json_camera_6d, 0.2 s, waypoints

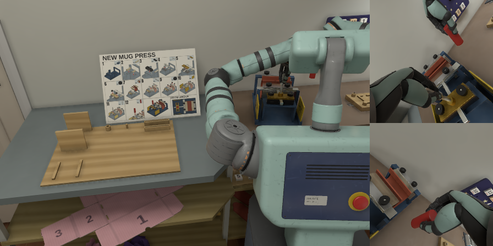R 539 -238 1207, 3 84 54, 7 -54 84, 17, tips 13 23 105, 17 54 105, 3 51 106. L 393 -171 1162, -1 80 60, -7 59 -80, 0, tips 17 -34 104, 19 -47 106, 4 -40 103. Base. Camera 688, -3 -84 -54
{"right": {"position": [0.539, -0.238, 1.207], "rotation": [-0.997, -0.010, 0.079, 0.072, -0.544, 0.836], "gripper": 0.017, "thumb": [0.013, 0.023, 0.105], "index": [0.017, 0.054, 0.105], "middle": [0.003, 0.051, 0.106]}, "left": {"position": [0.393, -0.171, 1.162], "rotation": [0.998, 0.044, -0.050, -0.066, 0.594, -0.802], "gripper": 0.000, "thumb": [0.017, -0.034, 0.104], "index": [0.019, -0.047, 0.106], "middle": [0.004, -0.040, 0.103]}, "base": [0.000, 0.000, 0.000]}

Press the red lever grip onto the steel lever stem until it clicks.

{"right": {"position": [0.540, -0.237, 1.208], "rotation": [-0.997, -0.012, 0.078, 0.072, -0.544, 0.836], "gripper": 0.002, "thumb": [0.013, 0.033, 0.103], "index": [0.017, 0.049, 0.104], "middle": [0.003, 0.046, 0.103]}, "left": {"position": [0.394, -0.173, 1.162], "rotation": [0.998, 0.046, -0.049, -0.067, 0.594, -0.801], "gripper": 0.000, "thumb": [0.017, -0.033, 0.103], "index": [0.019, -0.048, 0.105], "middle": [0.004, -0.041, 0.102]}, "base": [0.000, 0.000, 0.000]}
